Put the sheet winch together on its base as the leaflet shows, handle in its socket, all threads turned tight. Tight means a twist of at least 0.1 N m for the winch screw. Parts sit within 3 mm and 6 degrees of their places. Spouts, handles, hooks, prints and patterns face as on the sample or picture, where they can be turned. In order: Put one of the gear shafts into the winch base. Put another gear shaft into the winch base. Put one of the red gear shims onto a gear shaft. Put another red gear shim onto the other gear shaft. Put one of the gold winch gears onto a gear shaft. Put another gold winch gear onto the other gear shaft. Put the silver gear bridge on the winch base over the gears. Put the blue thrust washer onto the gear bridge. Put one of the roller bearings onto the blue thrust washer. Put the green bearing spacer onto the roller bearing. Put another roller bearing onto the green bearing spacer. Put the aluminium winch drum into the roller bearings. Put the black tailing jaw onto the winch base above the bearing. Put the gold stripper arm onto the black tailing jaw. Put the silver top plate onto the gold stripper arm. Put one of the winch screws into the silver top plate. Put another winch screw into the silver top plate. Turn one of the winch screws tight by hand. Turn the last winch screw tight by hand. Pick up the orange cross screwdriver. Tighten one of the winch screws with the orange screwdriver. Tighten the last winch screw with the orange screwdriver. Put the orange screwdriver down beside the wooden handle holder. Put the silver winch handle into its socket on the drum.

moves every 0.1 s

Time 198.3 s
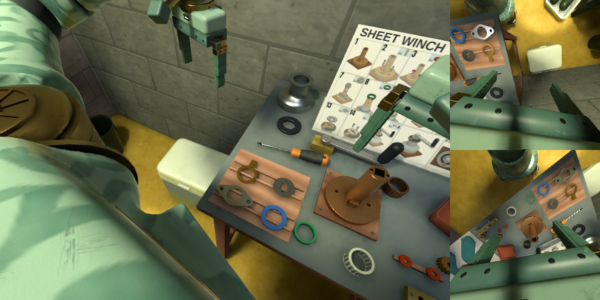C552 R555559286500600501436500577110e592501223 L487569357500600499436501577110e419536344 E550552

E475496
E443492
E409487
E385484
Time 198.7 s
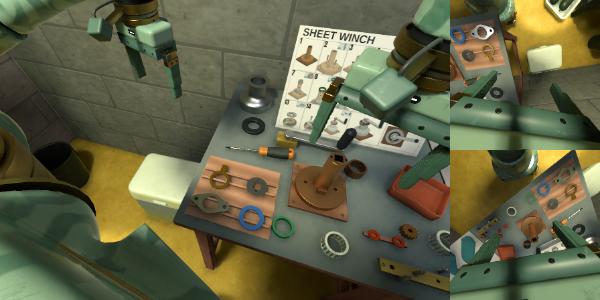C550 R539560298500600501419500558110e591502246 L455569349500600499419501558110e393537320 E536550

E376482
R500500499 E385483
E411487
E446492
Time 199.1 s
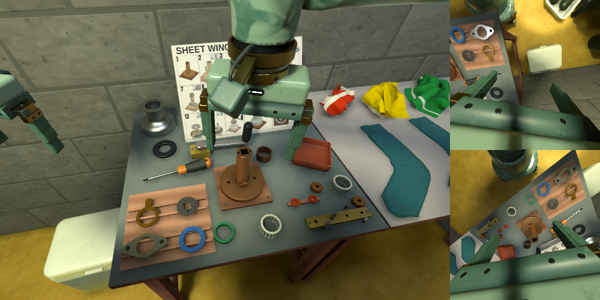C546 R505561308500600501401500515110e574503286 L407571316501600500401501515110e364538262 E509546

hold
hold
hold
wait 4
L501500500
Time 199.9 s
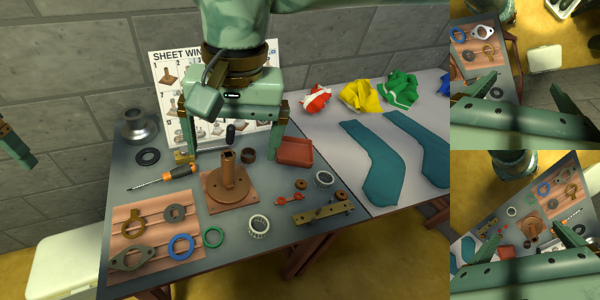C546 R501561309500600501400500510110e571503290 L402571311501600500400501510110e363538254 E506546

L502500502501500499500
L505500504502500498500
L507500505503499498500
L510501507503499497500
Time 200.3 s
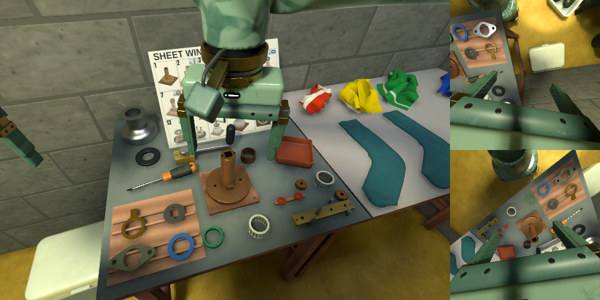C546 R501561309500600501400500510110e571503290 L404571313503600502400503509110e363538255 E506546

L512501511504499496500
L514501514506500495500
L517500516508500494500
L519499519509500494500
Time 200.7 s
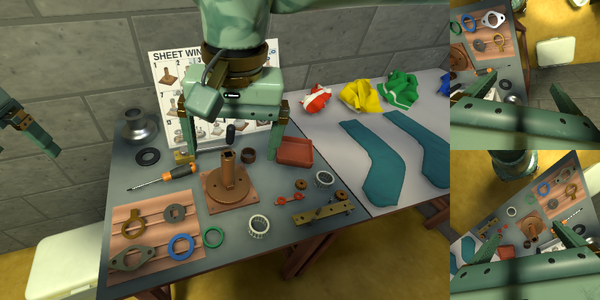C546 R501561308500600501400500510110e571503290 L410572318510599510401509509110e364539257 E506546

L521498522510501493500
L523496525512501492500e501499505
L524494529515502492500e502497506
L527491532517503492500e503498508
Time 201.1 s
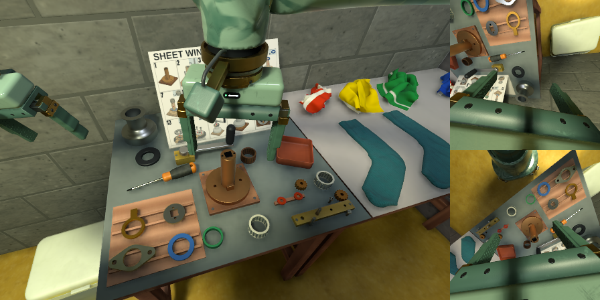C546 R501561309500600501400500510110e571503290 L419571328519595524402517512110e365539261 E506546

L529488534519504492500e503500508
L530483535521506492500e503499508
L532478535523508492500e504500510
L534473535525509492500e504500510
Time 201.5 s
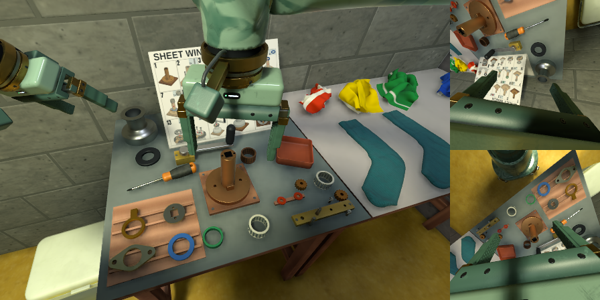C546 R501561309500600501400500510110e571503290 L433564345535579550407523527110e367539266 E506546

L536468533528511492500e504499509
L538463528530512493500e504497508
L540458522532514493500e505496509
L543454516533516494500e506497511
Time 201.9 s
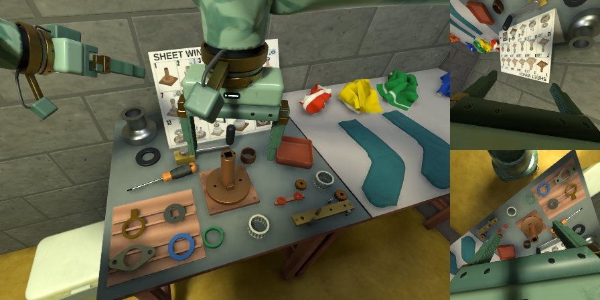C546 R501562309500600501400500510110e571503290 L450549357553548570416516552110e369538270 E506546

L545454509535517496500e507499513
L548460501536518498500e508503515
L548473492533518500500e510506517
L547488487528517501500e513509519
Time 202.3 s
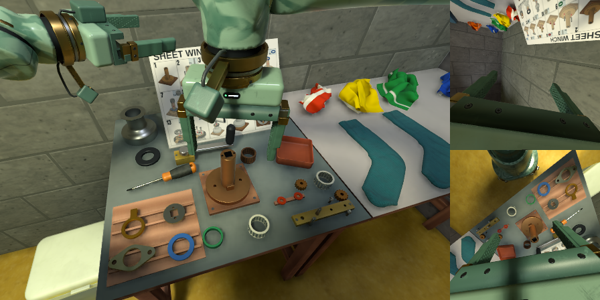C546 R501561308500600501400500510110e571503290 L470532358572510568433486573110e373538277 E506546

L546497482524517503500e512512518
L545504476522517503500e514514518
L543508471523518504500
L540509467527519507500
